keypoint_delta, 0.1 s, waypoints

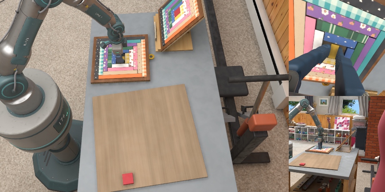R -166 1137 867, 0 100 6, -4 -6 100, 19. Base. Camera 1163, -3 88 48, 100 4 0

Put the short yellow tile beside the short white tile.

R500502500500500493500500507 B500500500
